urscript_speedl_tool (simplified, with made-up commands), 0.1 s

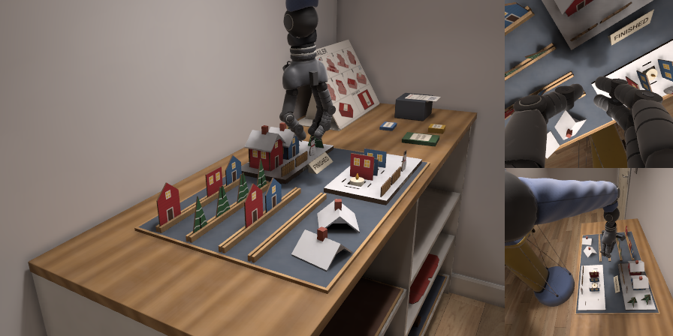R 124 350 1130, 7 100 2, 91 -7 41, 16, tips 0 -20 177, 15 19 178, -15 19 178. Base. Camera 513, -1 37 93, 100 4 0

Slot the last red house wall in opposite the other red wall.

speedl(in_tool([0.032, -0.186, -0.034, 0.02, -0.02, 0.67]), a=5)
rq_move(228)
set_thumb([0.000, 0.000, 0.000])
set_index([0.000, 0.000, 0.000])
set_middle([0.000, 0.000, 0.000])
set_base([0.000, 0.000, 0.00])
